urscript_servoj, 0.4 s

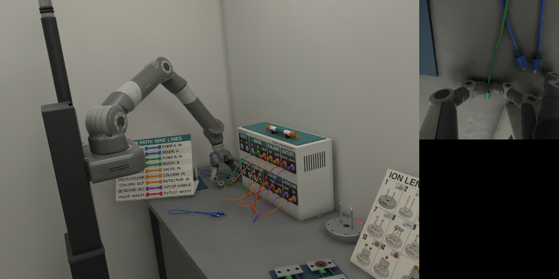R joints -42 63 -20 90 5 35 7, 604 219 4, 8 -16 -98, 100 6 7, 0, tips 0 -14 157, 30 115 165, 0 9 160, -30 109 169. Torso joints 960. Base. Camera -117 -1414 689, 36 90 -25, 91 -39 -11
servoj([-0.7255, 1.1028, -0.3488, 1.5672, 0.0943, 0.6143, 0.1249])
rq_move(255)
set_thumb([0.000, -0.014, 0.157])
set_index([0.030, 0.115, 0.165])
set_middle([0.000, 0.009, 0.160])
set_ring([-0.030, 0.109, 0.169])
set_torso([0.960])
set_base([0.000, 0.000, 0.0000])

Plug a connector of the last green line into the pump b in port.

servoj([-0.7281, 1.0988, -0.3504, 1.5687, 0.0915, 0.6215, 0.1240])
set_thumb([0.000, -0.007, 0.154])
set_index([0.030, 0.105, 0.171])
set_middle([0.000, -0.002, 0.154])
set_ring([-0.030, 0.107, 0.170])
set_base([0.000, 0.000, -0.0003])
